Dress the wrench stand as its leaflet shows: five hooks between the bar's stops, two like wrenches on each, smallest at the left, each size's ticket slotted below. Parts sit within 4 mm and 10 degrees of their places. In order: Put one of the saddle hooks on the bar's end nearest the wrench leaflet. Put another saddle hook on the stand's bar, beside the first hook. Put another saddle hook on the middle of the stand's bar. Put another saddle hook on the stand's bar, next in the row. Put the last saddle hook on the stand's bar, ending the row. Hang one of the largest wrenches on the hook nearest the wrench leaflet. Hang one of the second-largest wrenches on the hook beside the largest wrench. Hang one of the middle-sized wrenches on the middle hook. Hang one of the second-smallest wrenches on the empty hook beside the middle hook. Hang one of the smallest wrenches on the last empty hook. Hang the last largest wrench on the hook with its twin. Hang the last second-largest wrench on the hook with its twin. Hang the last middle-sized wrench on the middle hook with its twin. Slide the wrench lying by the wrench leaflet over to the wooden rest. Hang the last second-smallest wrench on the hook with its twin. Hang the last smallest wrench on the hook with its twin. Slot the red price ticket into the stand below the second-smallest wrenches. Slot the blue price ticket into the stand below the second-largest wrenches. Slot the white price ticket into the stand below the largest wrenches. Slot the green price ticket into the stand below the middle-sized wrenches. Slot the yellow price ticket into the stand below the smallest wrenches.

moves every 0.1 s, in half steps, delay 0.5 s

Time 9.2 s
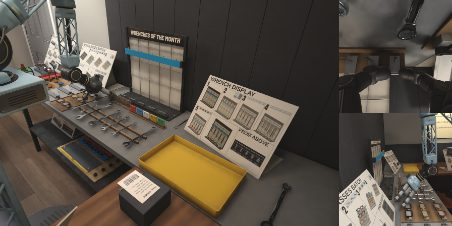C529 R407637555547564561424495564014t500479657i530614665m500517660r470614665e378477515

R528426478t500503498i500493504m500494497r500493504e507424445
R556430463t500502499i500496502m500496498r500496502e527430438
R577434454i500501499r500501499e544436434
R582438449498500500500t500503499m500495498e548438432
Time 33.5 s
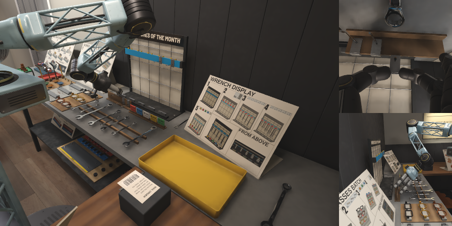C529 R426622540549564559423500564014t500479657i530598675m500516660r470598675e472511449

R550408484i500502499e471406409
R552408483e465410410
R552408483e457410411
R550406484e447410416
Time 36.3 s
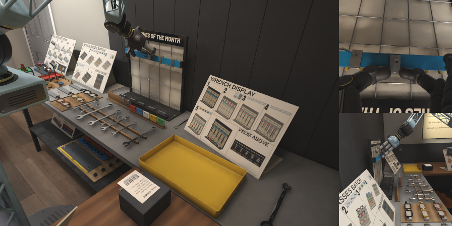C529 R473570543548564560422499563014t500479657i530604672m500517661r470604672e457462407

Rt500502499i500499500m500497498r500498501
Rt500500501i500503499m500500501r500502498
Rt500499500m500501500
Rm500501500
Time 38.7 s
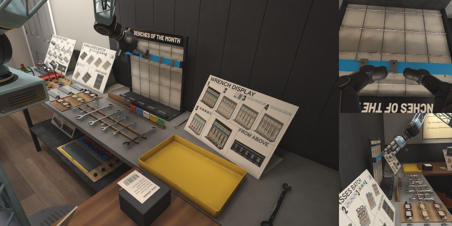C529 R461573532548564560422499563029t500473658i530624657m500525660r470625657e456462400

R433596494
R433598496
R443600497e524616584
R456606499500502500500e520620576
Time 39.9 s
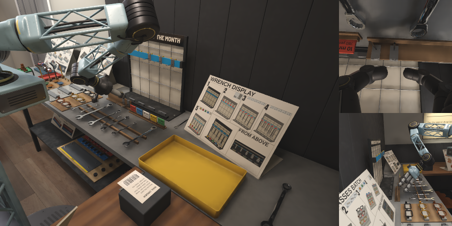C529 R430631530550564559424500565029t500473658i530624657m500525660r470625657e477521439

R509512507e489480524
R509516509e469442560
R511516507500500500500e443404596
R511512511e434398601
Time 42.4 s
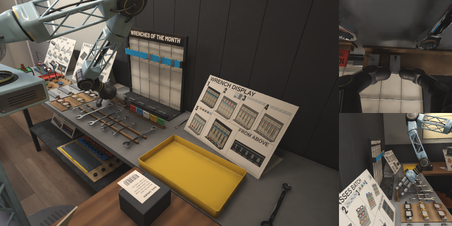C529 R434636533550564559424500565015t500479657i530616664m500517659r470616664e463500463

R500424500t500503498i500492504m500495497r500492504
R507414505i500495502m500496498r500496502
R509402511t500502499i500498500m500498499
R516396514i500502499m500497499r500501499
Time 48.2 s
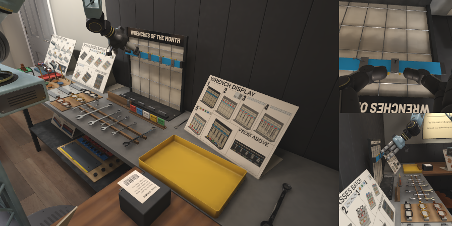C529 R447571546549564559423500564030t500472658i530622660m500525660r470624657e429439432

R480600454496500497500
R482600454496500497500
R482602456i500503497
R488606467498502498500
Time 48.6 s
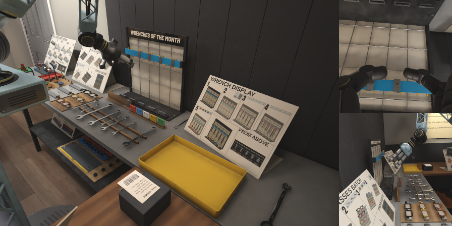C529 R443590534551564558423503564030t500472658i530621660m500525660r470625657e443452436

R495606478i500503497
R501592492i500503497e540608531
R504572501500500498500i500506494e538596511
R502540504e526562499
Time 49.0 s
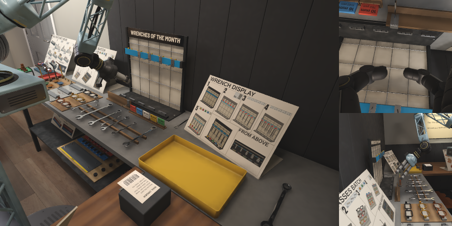C529 R439611525552564557423505564030t500472658i530619662m500525660r470625657e457473445

Re511524495
hold
hold
R500500500
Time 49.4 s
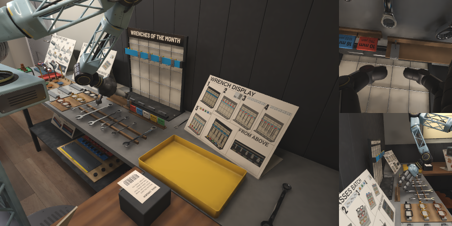C529 R438630523553564556424507564030t500472658i530618663m500525660r470625657e466496451

hold
hold
R509514507500504500500
R520526514500508500500
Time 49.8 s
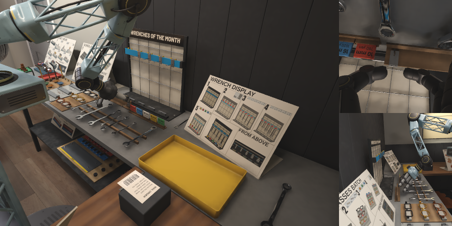C529 R439632523553564556424507564030t500472658i530619662m500525660r470625657e468499451

R520526516
R513516510
R507508505
hold
hold
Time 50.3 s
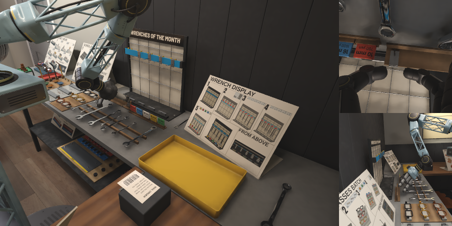C529 R440634524554564555425507566030t500472658i530619662m500525660r470625657e468501452

Rt500501500
Rt500504500m500497501
Rt500505500m500493501
Rm500496501
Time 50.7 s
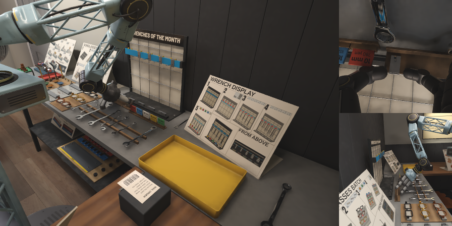C529 R442637526555564554426507567029t500472658i530619662m500525659r470625657e468503453

Rt500504500m500495500
Rm500495500
Rt500503500
Rt500504500
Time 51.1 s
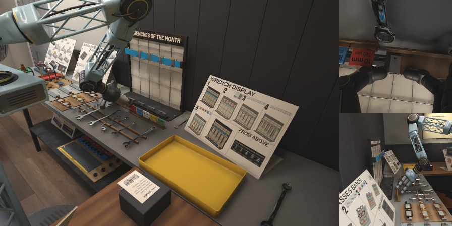C529 R442637526555564554426507567026t500474658i530619662m500524660r470625657e468503453

Rt500499500m500500501
Rt500501499i500505496m500497499r500498502
Rt500503498i500501499m500493497r500494505
Rt500505497i500496503m500492496r500493506
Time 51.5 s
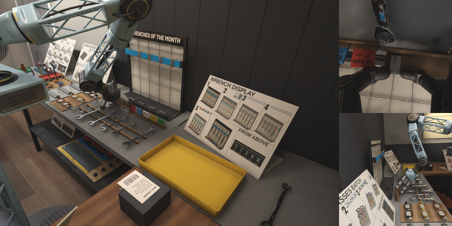C529 R442637526555564554426508567015t500478658i530619662m500517659r470625657e468503453

Ri500492506r500492506
Rt500506497i500494505m500491496r500492506
Ri500497502r500492506
Ri500498501r500492505
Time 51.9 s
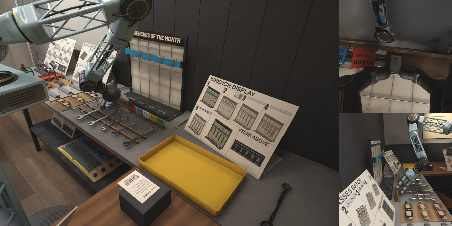C529 R442637526555564554426507567015t500478658i530620661m500516660r470624658e468503453

R502500500r500492505
R502482500i500496503r500492505
R502458500i500494503r500492505
R498434502i500496502r500493504
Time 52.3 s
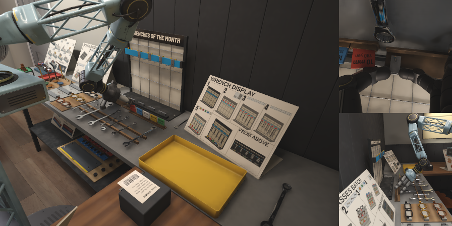C529 R442637526555564554426507567014t500478658i530610669m500516660r470614666e468503453

R495420507t500504498m500493497r500496502
R488410520t500503499i500496502m500496498r500499500e468410482
R482402534500500502500i500498501r500501499
R477398545
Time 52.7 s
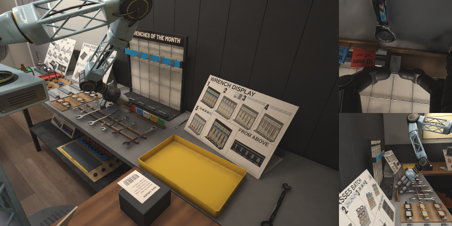C529 R442634526555564554426507567014t500478658i530608670m500516660r470604672e467499451

R476396547502498502500r500502498
R478396549i500501499r500503498
R480396547i500502499r500504498
R476396549500500502500e433412476
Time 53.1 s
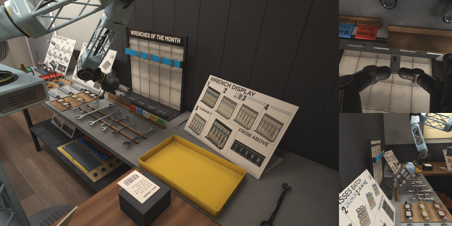C529 R441617528555564554426507567014t500478658i530602673m500516660r470599675e460480448

R476396549502498504500i500502499e432420470
R480398551e430426472
R485402556e431434478
R501426572e457464497
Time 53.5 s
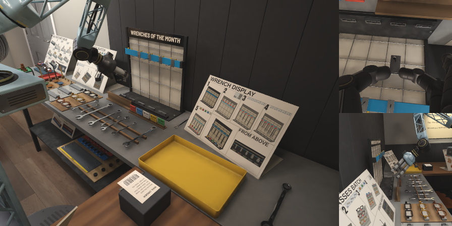C529 R436595538554564555425505566014t500478658i530602673m500516660r470602673e446459445

R525458590r500501500
R543488587500500502500
R543504573
R527506543i500499500m500495497
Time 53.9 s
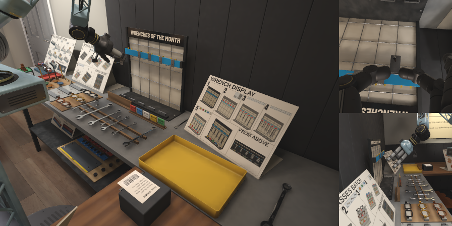C529 R432574549552564556425504566014t500478658i530604672m500516660r470604672e432444440

R512504517t500504498i500497501m500494497r500499501
Ri500495502r500497501
R500500498t500503498m500496498r500499500
Ri500501500r500501499
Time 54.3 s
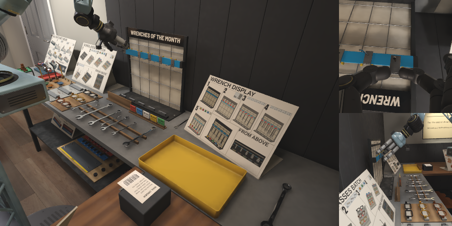C529 R437566566552565556425503566014t500478658i530604672m500516660r470605671e432446446

R505504505500502498500i500503499r500500499
R507508509498506496500i500503498r500500499
R507512511496506497500
R503510508
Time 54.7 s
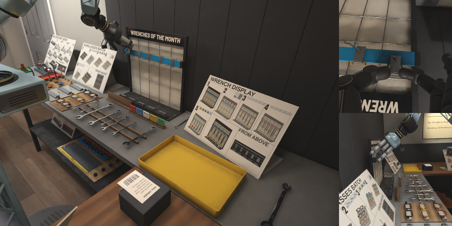C529 R439567570552565556425503566014t500478658i530601673m500516660r470603673e433447448

R502508502i500502499r500502500
R502512498t500503499r500501500
R500514498
R500518498t500504498i500499501m500495498r500498501e513514506
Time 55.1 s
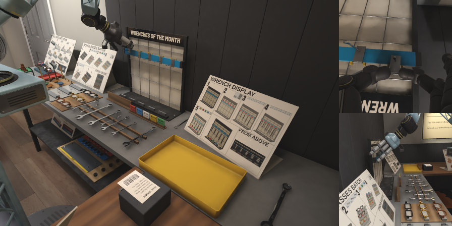C529 R441568571554565554427505568014t500478658i530603672m500516660r470603672e433449451

R500514498i500496503r500496502
R502508500i500493504m500494498r500494503
R500500500t500503499i500496502m500496499r500496502
Ri500500499r500501500
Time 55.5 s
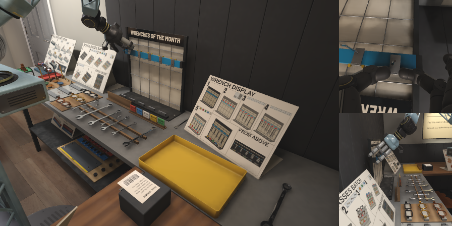C529 R440570571555565553427506568014t500478658i530605671m500516659r470605671e433450452

Rt500502499i500503498
Rt500501499i500501500m500498499r500501500
Rt500499500i500499501m500501500r500498501
hold
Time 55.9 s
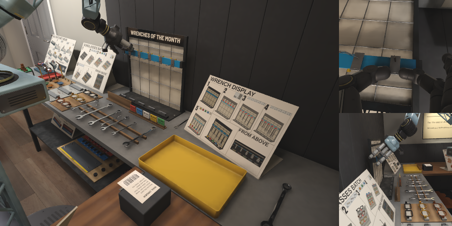C529 R440572571555565553427506568014t500478658i530600674m500516659r470600674e435452453

Rt500499500
Rt500498500m500502500
Rt500497500m500503500
Rt500493500i500504498m500508500r500504497
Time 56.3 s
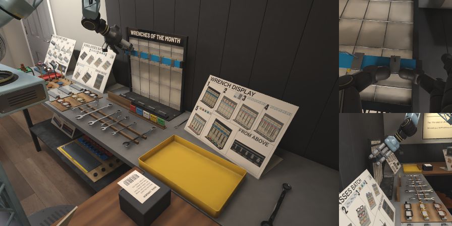C529 R440572571555565553427506568014t500478658i530601673m500516660r470602673e435451453

Rt500492501i500514492m500510501r500514491
Rt500493501i500516490m500509501r500516490
Rt500496500i500515489m500507501r500514491
Rt500501500i500511491r500511492
Rt500503500i500508493r500509493
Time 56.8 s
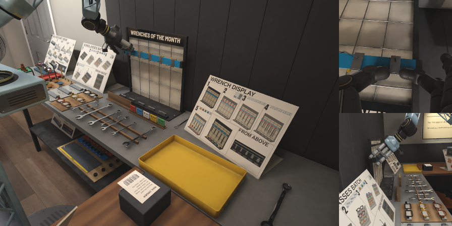C529 R440572571555565553427506568019t500476658i530600674m500518659r470600674e435451453

Rt500503500i500505496m500502501
Rm500501501
R490498487i500502499m500500501r500501499
R474492467
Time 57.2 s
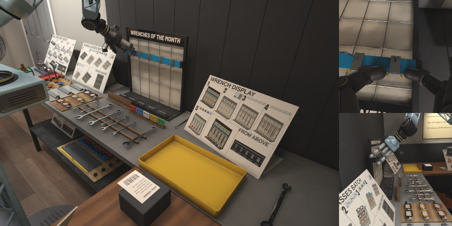C529 R440572571555565553427506568034t500469658i530617663m500527660r470617663e435451453

R457490447m500498500
R448494436m500497500e481472474
R447514432499500504500i500501499e493484479
R451540429499498506500
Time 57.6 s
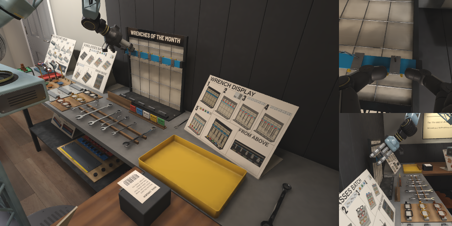C529 R440572571555565553427506568032t500472658i530624657m500528660r470624657e434451452

R455556429497496508500
R457566431495496509500
R457568431493496511500
R457570431490496515500e534532502
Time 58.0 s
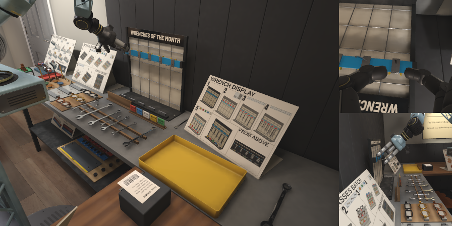C529 R431571559554565553427505568031t500472658i530624658m500526660r470625657e431446448

R457568433486496518500e534528496
R459568432483496522500
R460566434477498525500
R462562438475498527500
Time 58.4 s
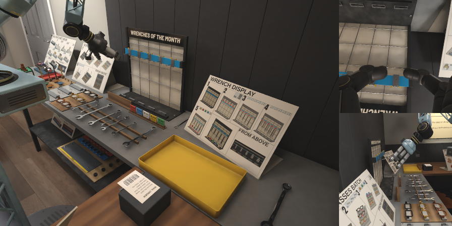C529 R421583545549569553425502566030t500472658i530623658m500525660r470625657e435449448

R462560440473498528500
R464562440473498529500
R464562440473498529500e522522497
R464560440473500529500e524528501
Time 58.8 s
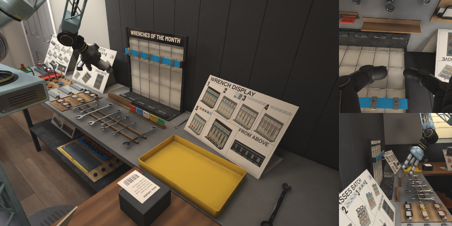C529 R412598530537580547423498564030t500472658i530623658m500525660r470625657e441455447

R464560440473500529500e523532507
R465562442473498528500e526536511
R467556448475498525500e526540513
R475546457479498523500
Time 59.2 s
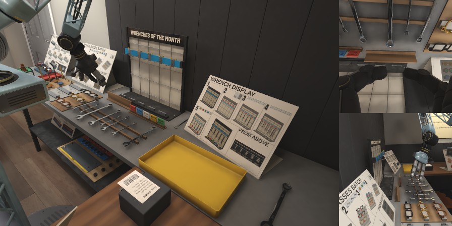C529 R403611517520592532423495563030t500472658i530623658m500525660r470625657e445459446

R482530472486500516500
hold
hold
hold
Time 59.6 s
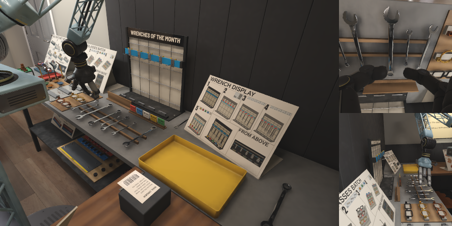C529 R395624505501599515423491564030t500472658i530623658m500525660r470625657e451466448

R516522516500500502500m500499500
R530546531502498504500t500503500m500495500
R534558534t500504500m500495500
R529556527502500502500t500505500m500495500e532560512
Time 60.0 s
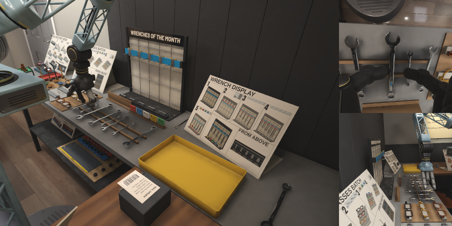C529 R392629500492599507424489564030t500472658i530623658m500525660r470625657e453470449

R516548516502500502500
R507540505t500500499i500501499m500498499
R500522502t500502498i500499500m500494497r500496503
Rt500502500i500502498m500501500r500500499
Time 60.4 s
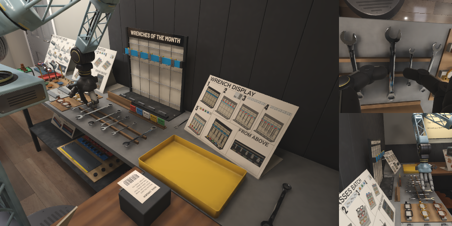C529 R396635504490599508424488564026t500473658i530623658m500523660r470625657e457477451

Rt500501499i500502498m500498499r500499500
Rt500501500i500505496m500503501r500503498
Rt500501500m500499501
Rt500505501m500496501
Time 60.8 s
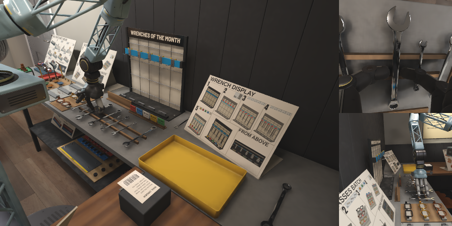C529 R399645506489599508424486564019t500477658i530623659m500519660r470624657e461486453

hold
Rt500505500m500495500
Rt500504500m500501500
Rt500500499m500498499
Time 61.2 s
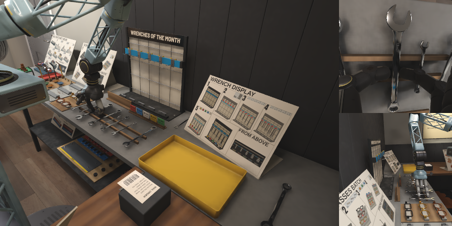C529 R399645507489599509424486564016t500478657i530622659m500518659r470625656e461486453

Rt500501498i500497503m500495497r500497503
Ri500495504m500494497r500495504
Rt500502499i500495504r500495505
Ri500495504r500496503
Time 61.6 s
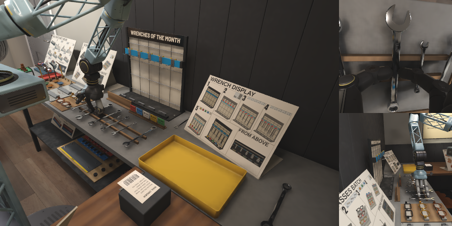C529 R399645507489599509424486564009t500483658i530625657m500515660r470625657e461486453

R500498498i500494505m500496499r500494504
R500476500i500494505r500494504
R504450500t500502499i500496503r500495504
R518428498502500502500t500503499i500499500m500496499e481430448
R538420495505500505500i500499500m500495498r500496503e486428421
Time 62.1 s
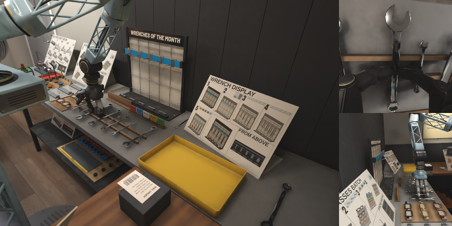C529 R399645507489599509424486564007t500483657i530619661m500513659r470620661e461486453

R562428492507500509500t500505498i500497502m500494497r500496503e485426411
R574438493509500511500i500494504m500493496r500496502e487438409
R580444494510500513500t500506497i500492505m500492496r500496502e499462397
R584444494510500513500m500491496r500496503e510484388
